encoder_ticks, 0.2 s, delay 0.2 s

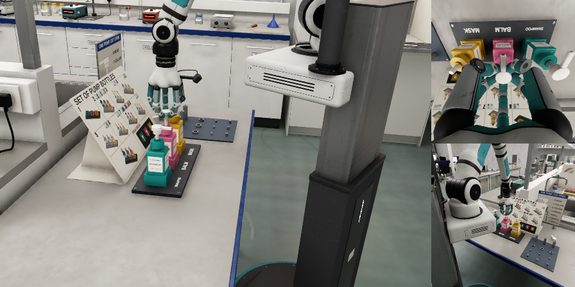R joints -36 32 121 0 27 -30, 416 265 192, 1 0 -100, 40 92 1, 24, tips 0 -19 145, 19 -6 145, 12 17 146, -12 16 145, -18 -6 145. Torso joints 868. Base. Camera -443 1093 633, 56 -71 -42, -77 -63 4
1633,2416,3420,2050,2350,1703,24,0,-19,145,19,-6,145,12,17,146,-12,16,145,-18,-6,145,868,0,0,2048

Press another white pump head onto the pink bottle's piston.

1633,2439,3415,2051,2332,1703,9,0,7,127,-17,7,115,-14,-15,113,14,-15,112,19,6,114,868,0,0,2048
